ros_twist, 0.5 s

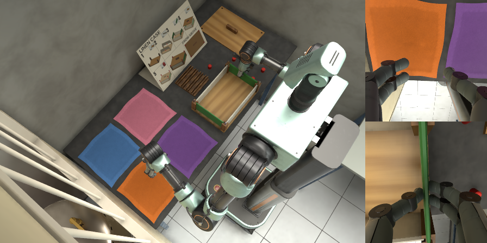R 372 -352 901, 0 -9 -100, -2 -100 9, 2, tips 0 -10 145, 12 9 146, -12 9 146. L 389 345 988, 0 1 -100, -1 -100 -1, 50, tips 0 34 145, 12 -33 147, -12 -33 146. Base. Camera 66 522 2368, 25 -28 -93, -79 -61 -2

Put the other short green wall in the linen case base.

right_twist: {linear: {x: 0.000, y: 0.000, z: -0.024}, angular: {x: 0.00, y: 0.00, z: 0.00}}
right_gripper: {position: 0.000}
right_thumb: {thumb_x: 0.000, thumb_y: -0.002, thumb_z: 0.001}
right_index: {index_x: 0.000, index_y: -0.002, index_z: -0.002}
right_middle: {middle_x: 0.000, middle_y: -0.002, middle_z: -0.002}
left_twist: {linear: {x: 0.000, y: 0.000, z: 0.000}, angular: {x: 0.00, y: 0.00, z: 0.00}}
left_gripper: {position: 0.050}
left_thumb: {thumb_x: 0.000, thumb_y: 0.000, thumb_z: 0.000}
left_index: {index_x: 0.000, index_y: 0.000, index_z: 0.000}
left_middle: {middle_x: 0.000, middle_y: 0.000, middle_z: 0.000}
cmd_vel: {linear: {x: 0.000, y: 0.000}, angular: {z: 0.000}}
